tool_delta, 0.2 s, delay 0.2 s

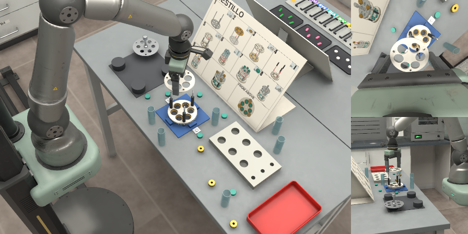R 12 1009 885, 0 100 0, -23 0 -97, 101. Base. Camera 2004, 0 81 59, 100 0 0

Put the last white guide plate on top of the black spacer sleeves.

R520539516500500519494 B500500500
